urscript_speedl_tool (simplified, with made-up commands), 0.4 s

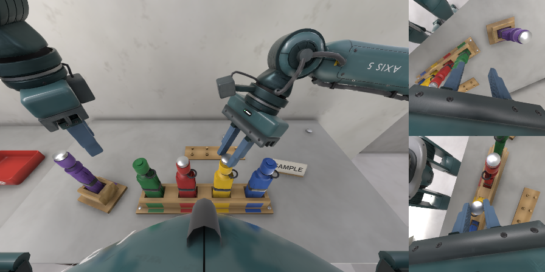R 51 258 197, -40 89 -22, -50 0 87, 26. L -221 207 195, 0 100 -1, -68 1 73, 48. Base. Head 0 45. Camera 498, 0 71 71, 100 0 0

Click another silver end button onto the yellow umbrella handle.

right: speedl(in_tool([-0.009, -0.001, 0.018, 0.00, 0.00, 0.00]), a=5)
right: rq_move(255)
left: speedl(in_tool([0.000, 0.000, 0.000, 0.00, 0.00, 0.00]), a=5)
left: rq_move(143)
set_base([0.000, 0.000, 0.000])
set_head([0.00, 0.00])
